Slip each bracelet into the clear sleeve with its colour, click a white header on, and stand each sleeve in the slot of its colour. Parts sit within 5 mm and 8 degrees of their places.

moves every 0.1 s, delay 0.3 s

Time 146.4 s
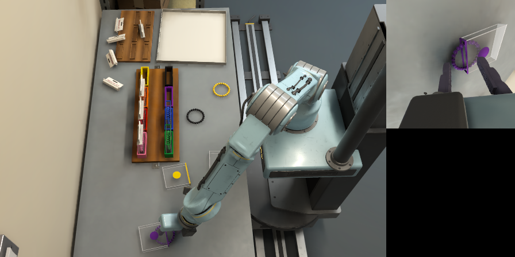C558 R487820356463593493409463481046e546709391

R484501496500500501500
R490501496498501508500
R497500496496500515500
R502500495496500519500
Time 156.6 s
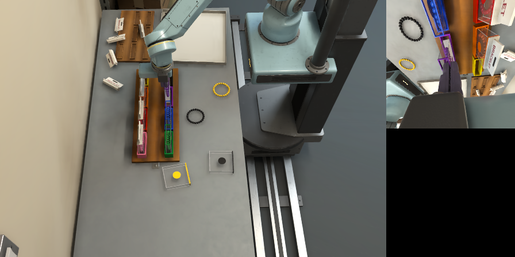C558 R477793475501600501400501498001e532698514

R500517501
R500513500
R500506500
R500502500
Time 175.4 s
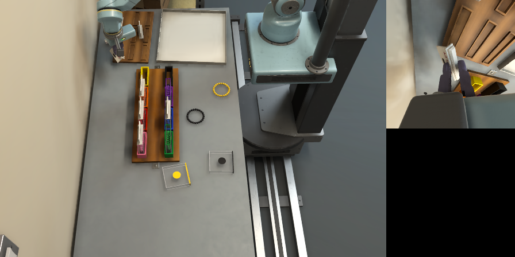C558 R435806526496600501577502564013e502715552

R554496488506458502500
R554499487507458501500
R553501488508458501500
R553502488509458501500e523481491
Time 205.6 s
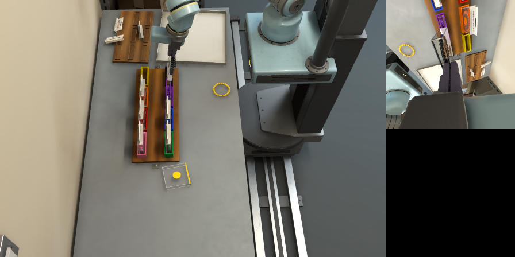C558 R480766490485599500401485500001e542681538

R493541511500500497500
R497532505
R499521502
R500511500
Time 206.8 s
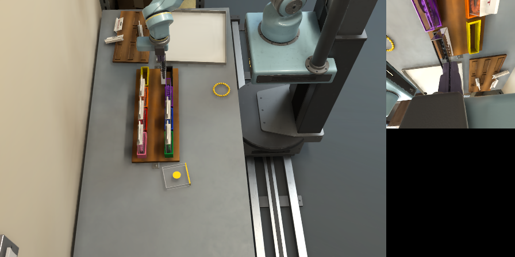C558 R474791503501600499400501499001e528690540

R501510502
R500515500
R500518500
R500516500
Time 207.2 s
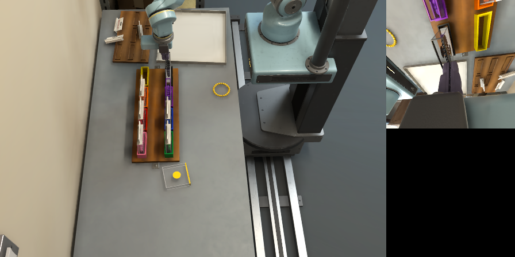C558 R477793506502600498400502498001e527690541

R500512500
R500507500
hold
hold
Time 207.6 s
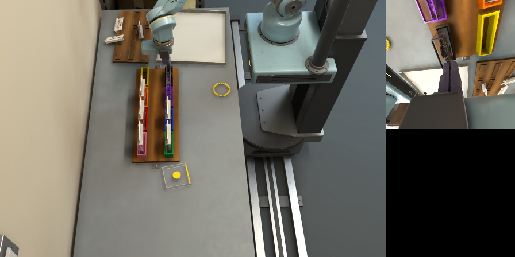C558 R477800506503600498400502498001e524693540

R501503500500500500510
R501503500500500500507
R500502500
hold
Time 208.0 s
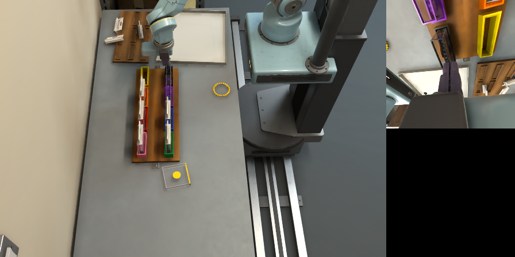C558 R477800506502600498400502498003e524693540

R500498500
R501496499499500500500
R501490499
R501484500
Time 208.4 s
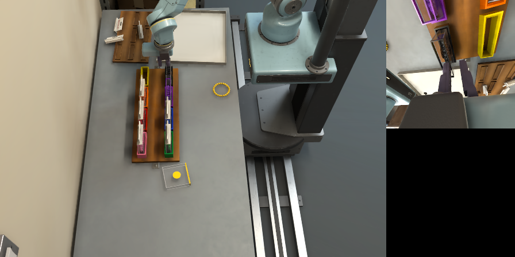C558 R477801506502600498400502498016e524693540

R507482498500502500512
R519483494500505500500
R534491490501509500500
R544501487501513500500
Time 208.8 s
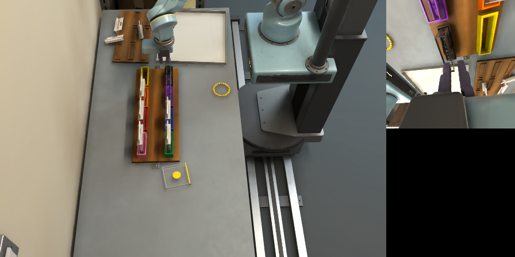C558 R478795505502600497400502500013e528690541

R549509485501515500500
R550513485501515500500
R550516485501515500500
R549518486501515500500
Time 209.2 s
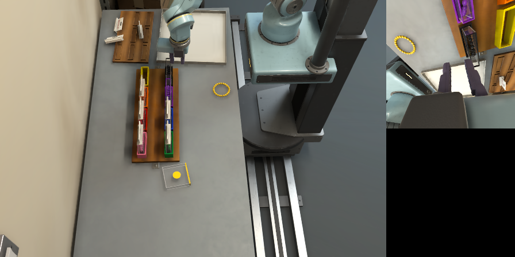C558 R496794500501600498402502517025e538684537

R549520486501514500500
R548522486500514500500
R544524487500514500500
R539524489501512500500
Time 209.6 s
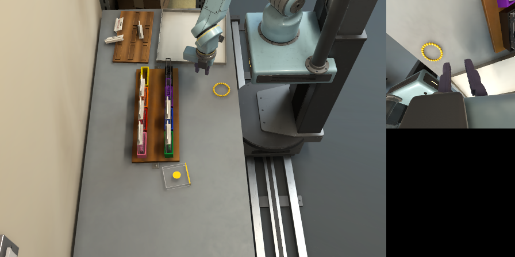C558 R517802493501600499408501538025e546683528

R529522491501509500500
R518518494500505501500
R508512498500503500500
R503505500500501500500
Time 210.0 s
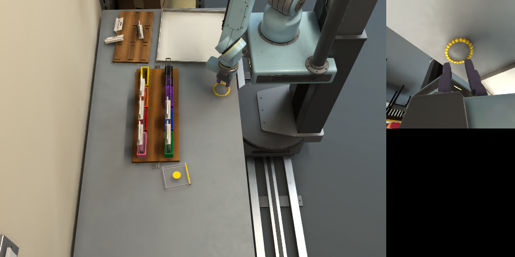C558 R534812488500600500416500554025e551686515

hold
hold
R500500500
R499503500500498500500
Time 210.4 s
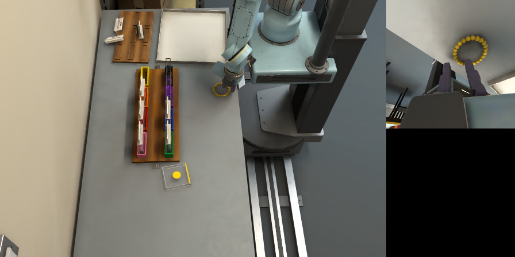C558 R536815487500600500417500556025e552688512

R497509501500495500500
R496513501500495499500
R498513501
R499509501500499500500
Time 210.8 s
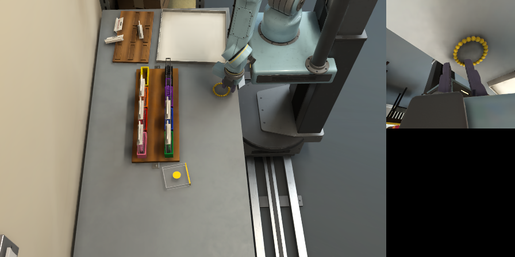C558 R536817487500600500415500553025e551689511

hold
R500501500
R500500500500500500475
hold
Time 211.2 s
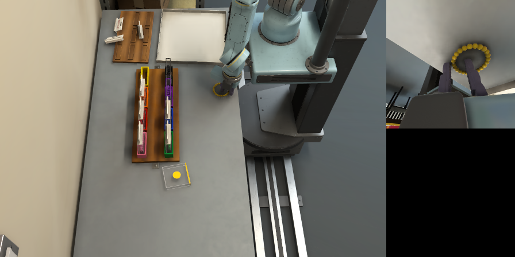C558 R535821488501600500414501551025e548692508

hold
hold
hold
hold
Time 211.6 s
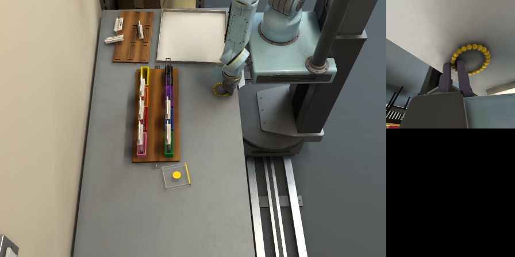C558 R535821488501600500414501551009e548692508

hold
hold
R500490498
R499481494500499500500
R495478478500494500500
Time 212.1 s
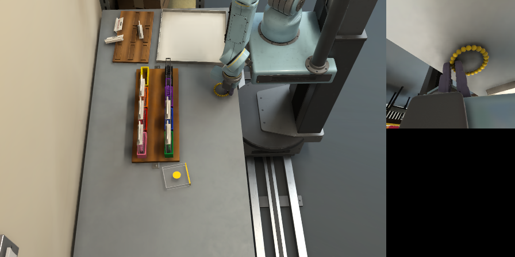C558 R535821488501600500414501551008e548692508

R491481461500490500500
R489486451500487500500
R489490449500487500500
R488493447500486500500
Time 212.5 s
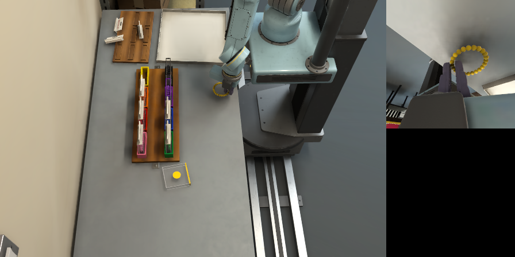C558 R533813478500600500410500544008e550689511

R489496447500486501500e496519477
R489498446500486501500e496522475
R488499447500487500500e493525475
R488501447499487500500
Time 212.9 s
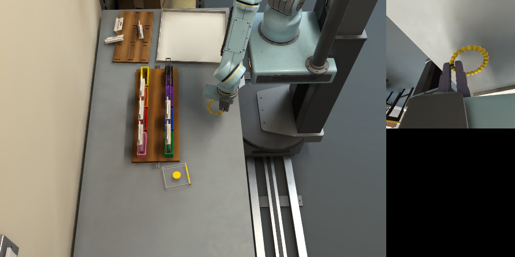C558 R527809456500600501403500524008e548695503

R488502446499486500500
R488504447500486500500
R488506449500487500500
R490509452499488501500
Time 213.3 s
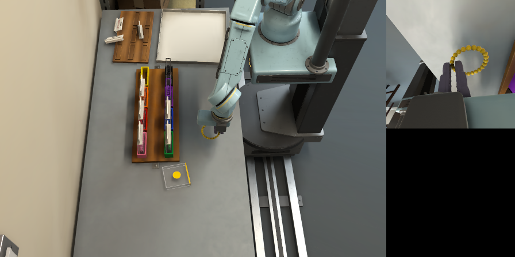C558 R522809432500600500400500503008e545708492

R491511459499489501500
R494513471499492500500
R496513484500496500500
R498507494
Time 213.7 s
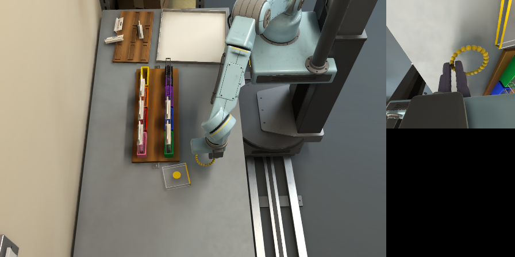C558 R517813412500600501401500485008e542726481

hold
R500500500
hold
R499501500
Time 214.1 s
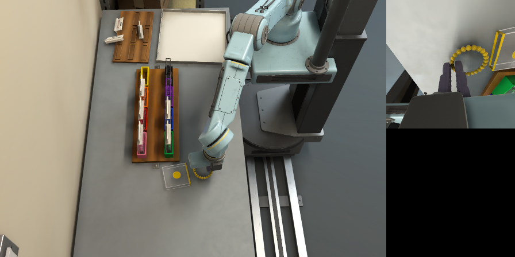C558 R516816408500600501402500481008e542732477

R498504500499498500500
R495508501499497500500
R492509501500497499500
R490508499
R487505498500499500500
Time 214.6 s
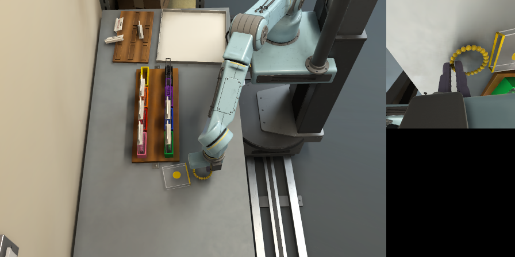C558 R515818408500600500402500479008e541733478

R485502497
R482501497
R482501496
R484500497
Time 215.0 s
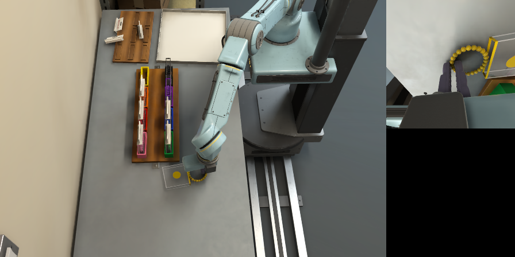C558 R509820407500600500403500477008e538738477

R488501498499500500510
R493501499499500500504
hold
hold
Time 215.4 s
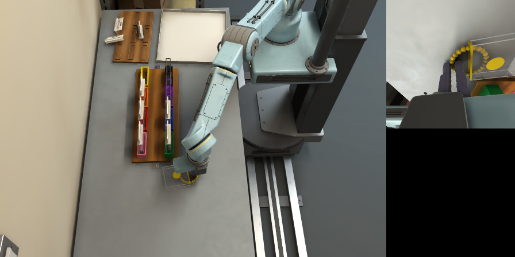C558 R503821406500600500403500477010e536744476

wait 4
R500500499
hold
R500500499
hold
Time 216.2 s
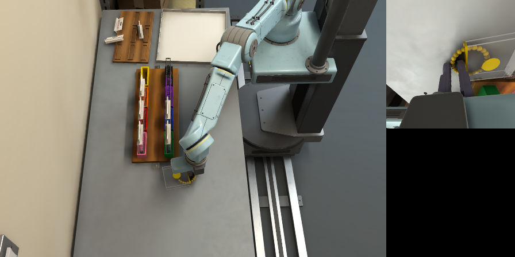C558 R502821406500600499403500477013e536745476

hold
R501499501499501506500
R501498501498502513500
R503495500497502519500
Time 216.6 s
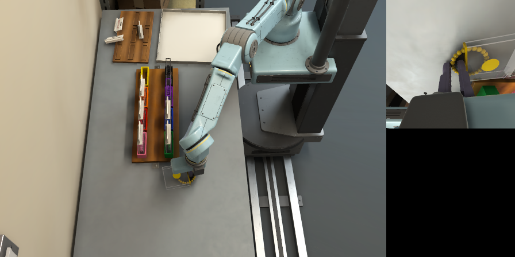C558 R502821406500600499403500477013e536745476

R502496500496502522500
R502495501496502519500
R501496501497502513533
R500498500498501507500
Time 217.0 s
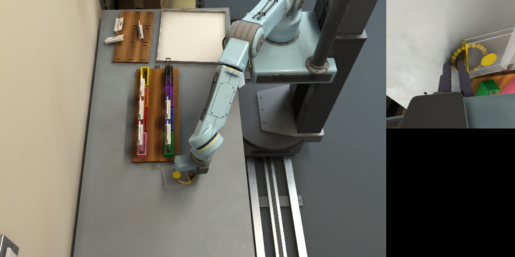C558 R503820406479598496404479480013e545734475

hold
hold
hold
hold
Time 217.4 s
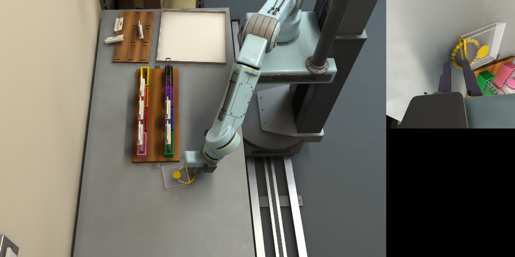C558 R503818406463593493409462483033e551730474

R500501500
R498504500
R496507500
R491506499
R486503497
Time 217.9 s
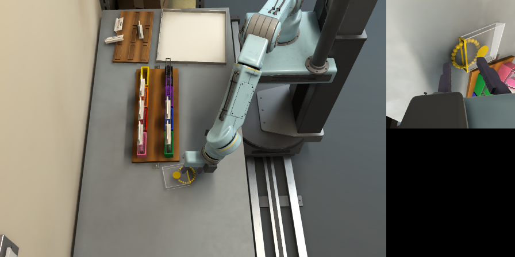C558 R503819406463593493409462483046e551731474

R483500496
R484500497500500501500
R490499500499500508500
R496499503497500516500
